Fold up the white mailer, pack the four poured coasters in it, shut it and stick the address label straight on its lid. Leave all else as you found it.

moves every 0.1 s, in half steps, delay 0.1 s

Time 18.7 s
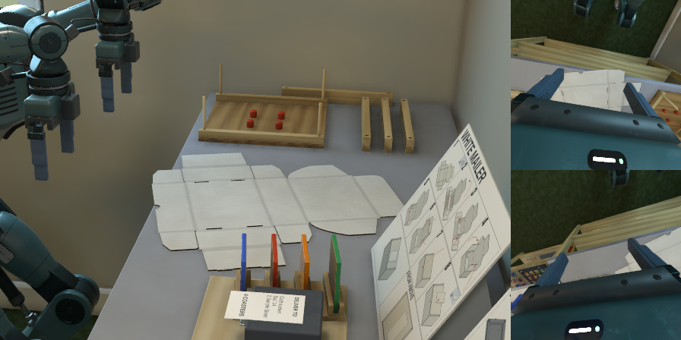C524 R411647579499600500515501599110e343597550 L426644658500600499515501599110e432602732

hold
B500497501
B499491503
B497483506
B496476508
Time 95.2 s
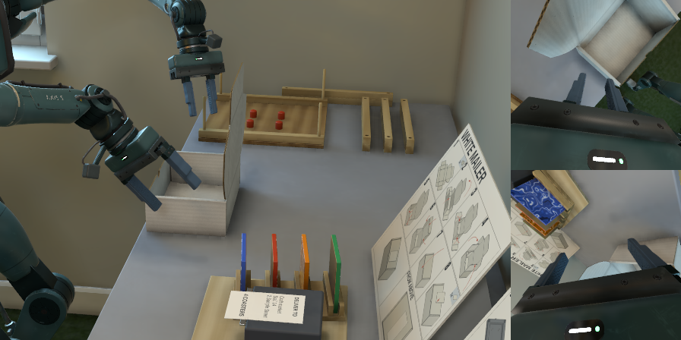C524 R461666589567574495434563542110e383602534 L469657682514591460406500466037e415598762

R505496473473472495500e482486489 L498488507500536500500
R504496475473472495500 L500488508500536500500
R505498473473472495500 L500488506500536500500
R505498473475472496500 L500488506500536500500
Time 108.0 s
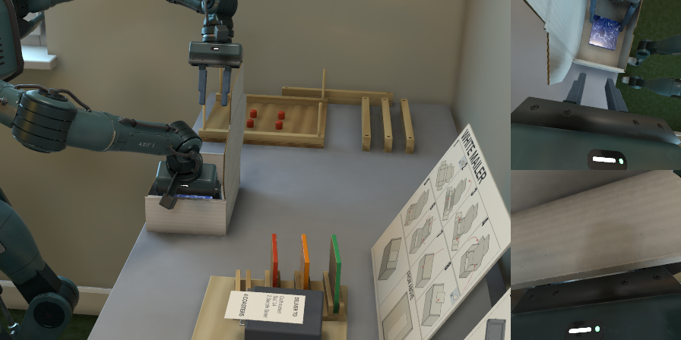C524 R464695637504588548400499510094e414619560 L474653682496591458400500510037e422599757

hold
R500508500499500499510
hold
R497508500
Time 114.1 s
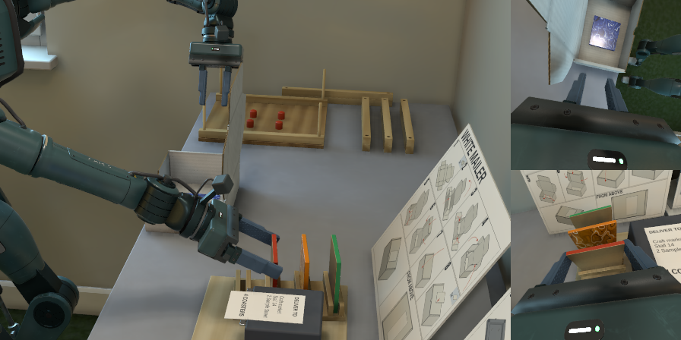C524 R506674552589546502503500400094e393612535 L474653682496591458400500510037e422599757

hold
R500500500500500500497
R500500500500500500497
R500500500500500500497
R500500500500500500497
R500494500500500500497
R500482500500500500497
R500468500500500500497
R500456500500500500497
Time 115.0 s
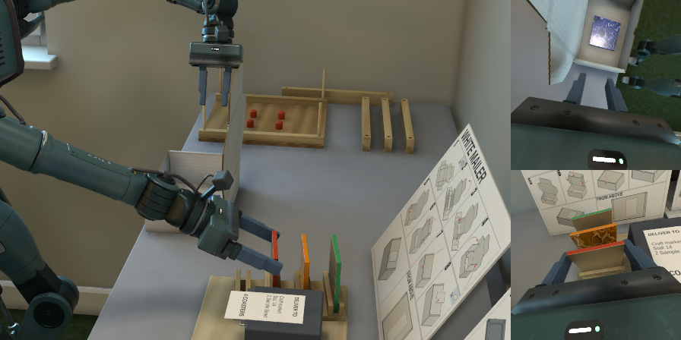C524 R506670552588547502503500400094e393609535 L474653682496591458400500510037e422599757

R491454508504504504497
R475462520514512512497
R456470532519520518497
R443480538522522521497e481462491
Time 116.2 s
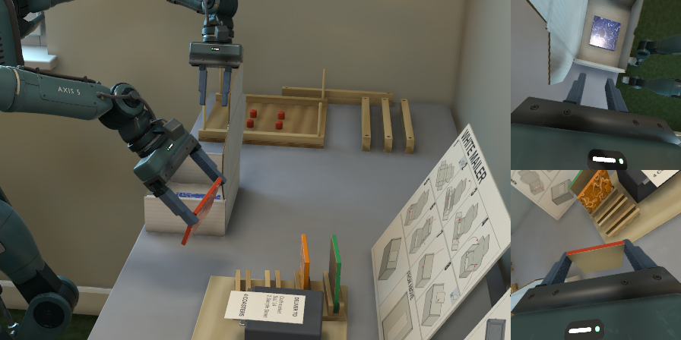C524 R474659572564577495457531415094e384592530 L474653682496591458400500510037e422599757

R437498535524522521497
R447500537523522522497
R460500545523522522497
R472502552522522521500e526488517
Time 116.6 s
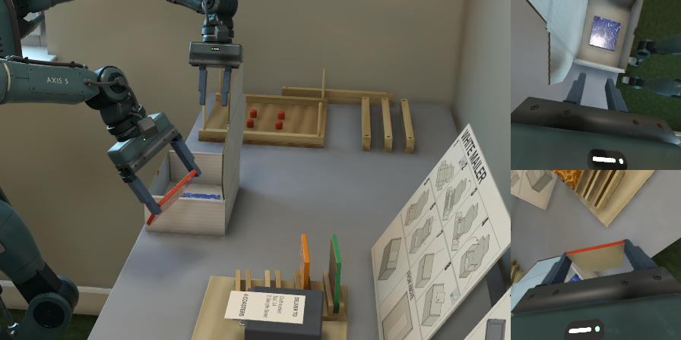C524 R460659581548587501436536432094e382591529 L474653682496591458400500510037e422599757

R480504561522524521497e536488522
R485504570524524521500e541490527
R489506577524522521497e545492532
R492506577522522521497
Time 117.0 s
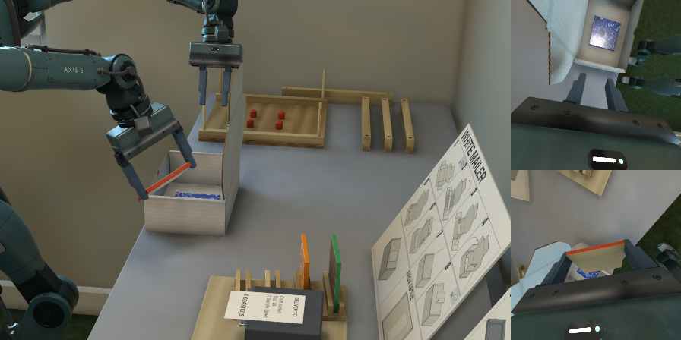C524 R457660596535593509420535451094e391589535 L474653682496591458400500510037e422599757

R498508578523522522497
R504510575524522521497
R507512573524522521500
R511514571523522519497e541510539
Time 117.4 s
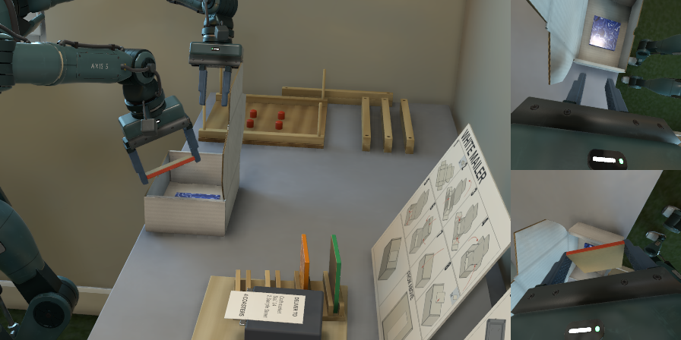C524 R457662612522596520408527472094e401591543 L474653682496591458400500510037e422599757

R512518570523522519500
R514522566523522519497
R514530557523522519500
R515538552523522519500
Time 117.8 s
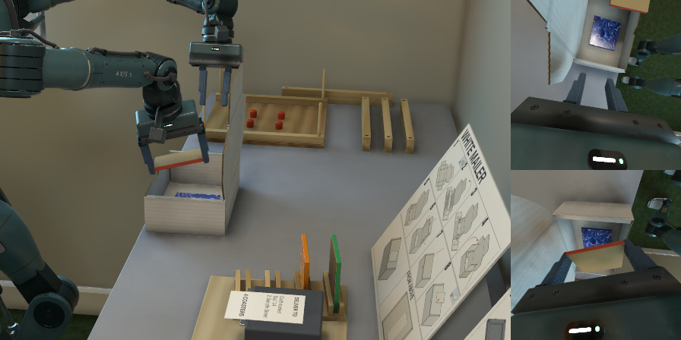C524 R459666625513594531402517489094e407594549 L474653682496591458400500510037e422599757

R516548545524524521497
R518558540524524521497
R516550529518518516500
R508526512
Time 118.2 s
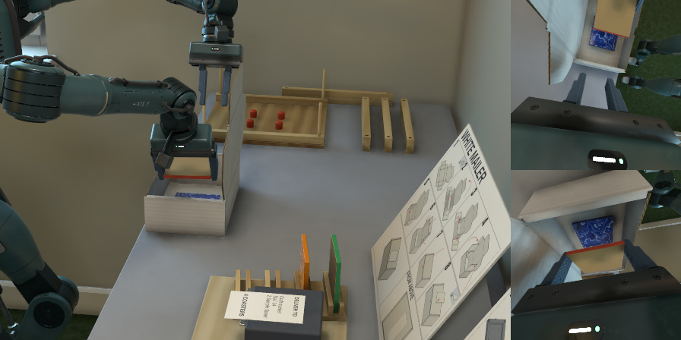C524 R463677634505589545400501508094e412605555 L474653682496591458400500510037e422599757

R503504503
hold
hold
R501536504e504512507
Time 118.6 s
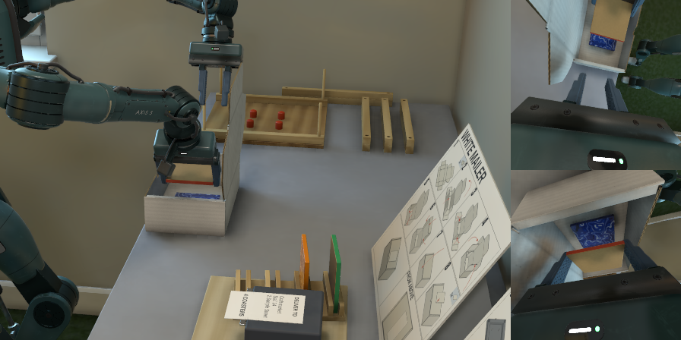C524 R463679635505589546400500510094e413608556 L474653682496591458400500510037e422599757

R502572509e509532519 Le501498499
R501572507500500500497e508538520
R503550503500500500497e504524513
R501534501e502516509
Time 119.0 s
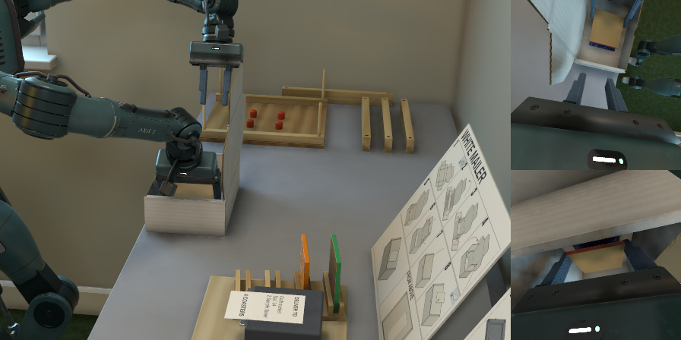C524 R464692637504588546400500510094e415614560 L474653682496591458400500510037e422599757

R501518501e500508503
Re499506501
hold
R499506499499502499497
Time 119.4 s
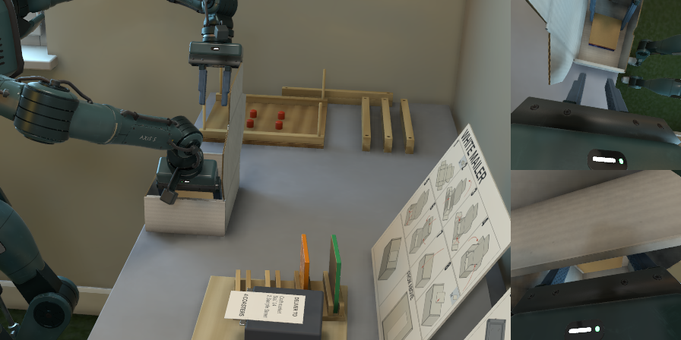C524 R464693637504588547400499509094e415616561 L474653682496591458400500510037e422598757

hold
R500506500499500499497
hold
hold
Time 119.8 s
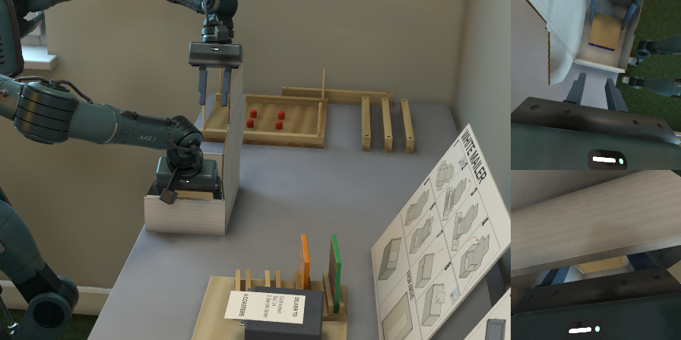C524 R464693637504589546400499510094e415616561 L474653682496591458400500510037e422599757

R500506500500500497510
hold
hold
hold
hold
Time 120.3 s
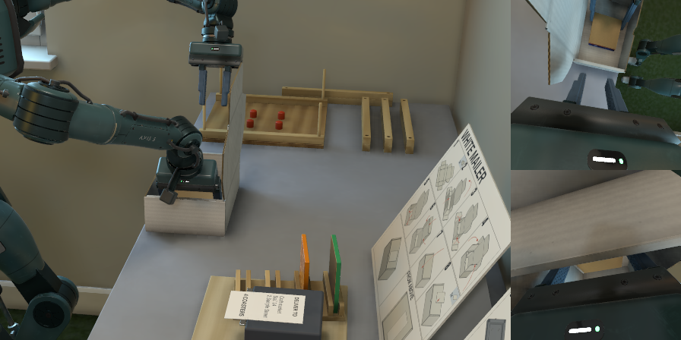C524 R464693637504588546400500510094e415616561 L474653682496591458400500510037e422599757

hold
R497500497
R496462493
R495420488
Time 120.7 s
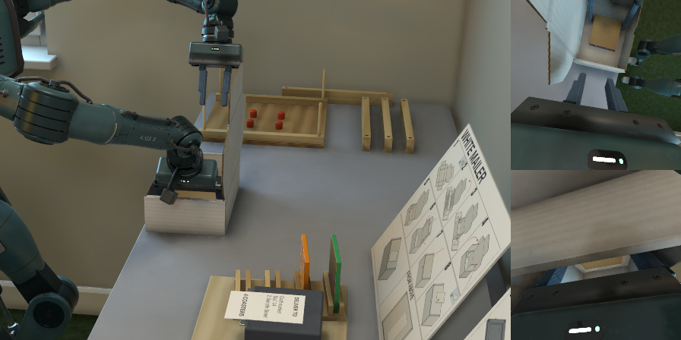C524 R464693637504588546400500510104e415616560 L474653682496591458400500510037e422599757

R492404483492492491500e491436476
R488416475484482485500e490430480 Le500500500
R485430468480478481500e484436477
R482440460477478481500e478444476 Le501508501
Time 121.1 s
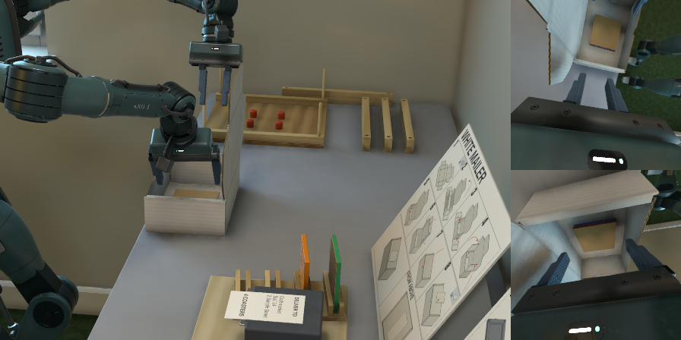C524 R462674632508591540400508501104e411600554 L474653682496591458400500510037e422598757

R482452451477478481500e476448476
R484468447477478481500e473464473
R489476437476476479500e469470469
R488482427476476479500
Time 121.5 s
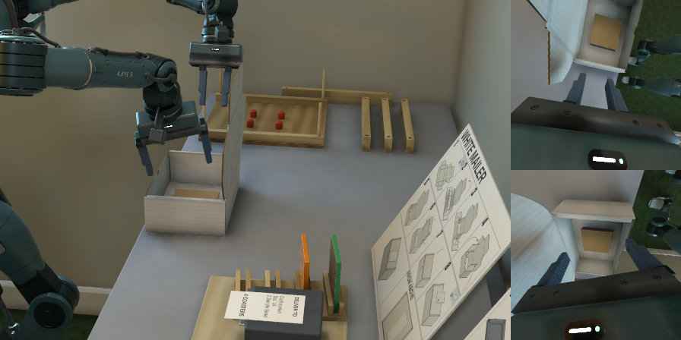C524 R458664621517595526404522482104e405591548 L474653682496591458400500510037e422599757

R488488424477478481500
R491490425477478481500
R497494422477478481500
R501494418476478479500e452494462
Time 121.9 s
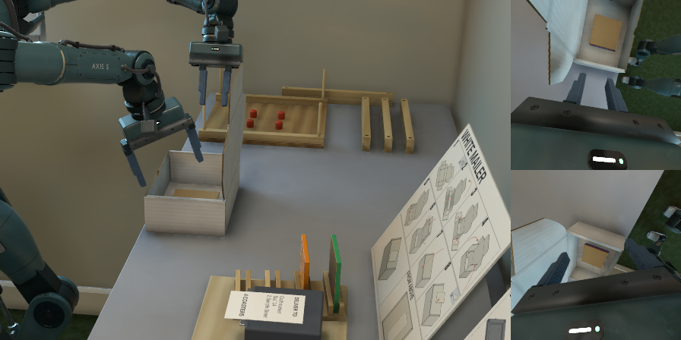C524 R456662605528595513413531461104e396589539 L474653682496591458400500510037e422600757

R507496418476478479500e453494467
R512496421477478481500
R518498427477478481500
R523498433476478479500
